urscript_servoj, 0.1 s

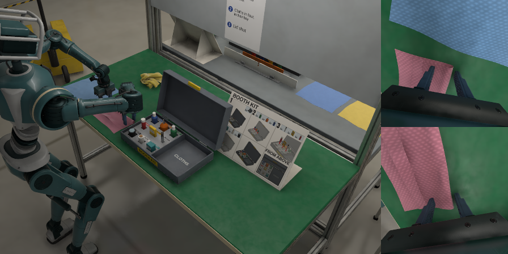R joints 85 29 -110 91 -92 69 -27, 459 -118 814, -5 1 -100, 100 0 -5, 48. L joints 92 22 -120 89 -85 62 -24, 460 101 814, -4 1 -100, 100 2 -4, 47. Torso joints 393. Base. Camera -400 -1443 2094, 54 54 -65, 71 -70 1
servoj([1.4783, 0.4998, -1.9115, 1.5823, -1.6117, 1.2004, -0.4745]) # right
rq_move(144) # right
servoj([1.6021, 0.3886, -2.0937, 1.5527, -1.4841, 1.0864, -0.4229]) # left
rq_move(145) # left
set_torso([0.393])
set_base([0.000, 0.000, 0.0000])

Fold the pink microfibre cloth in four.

servoj([1.4759, 0.4987, -1.9124, 1.5793, -1.6119, 1.1985, -0.4767]) # right
servoj([1.5983, 0.3869, -2.0946, 1.5483, -1.4843, 1.0844, -0.4254]) # left
set_base([0.000, 0.000, -0.0006])
